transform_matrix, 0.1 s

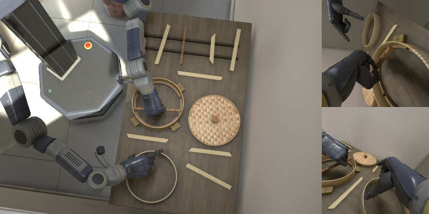R 687 -158 136, -1 51 -86, 68 64 37, 72, tips 15 -12 123, 16 105 124, 6 44 74, -10 40 67, -22 39 60. L 617 20 66, 42 28 -86, -55 83 0, 0, tips 18 -36 106, 19 -55 108, 7 -45 62, -10 -42 56, -22 -42 51. Base. Camera 810 -209 1463, -14 17 -98, 80 60 -1
right matrix: -0.737 0.676 -0.005 0.687 0.579 0.635 0.511 -0.158 0.348 0.373 -0.860 0.136; gripper: 0.072; thumb: 0.015 -0.012 0.123; index: 0.016 0.105 0.124; middle: 0.006 0.044 0.074; ring: -0.010 0.040 0.067; little: -0.022 0.039 0.060
left matrix: -0.722 -0.550 0.419 0.617 -0.474 0.835 0.279 0.020 -0.503 0.003 -0.864 0.066; gripper: 0.000; thumb: 0.018 -0.036 0.106; index: 0.019 -0.055 0.108; middle: 0.007 -0.045 0.062; ring: -0.010 -0.042 0.056; little: -0.022 -0.042 0.051
base: 0.000 0.000 0.000

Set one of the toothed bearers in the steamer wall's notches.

right matrix: -0.737 0.676 -0.005 0.687 0.579 0.636 0.510 -0.158 0.348 0.373 -0.860 0.136; index: 0.016 0.106 0.124; ring: -0.010 0.040 0.066; little: -0.021 0.039 0.060
left matrix: -0.749 -0.502 0.433 0.616 -0.432 0.865 0.256 0.011 -0.503 0.005 -0.864 0.060; thumb: 0.019 -0.042 0.103; index: 0.020 -0.049 0.105; ring: -0.010 -0.043 0.056; little: -0.021 -0.041 0.051
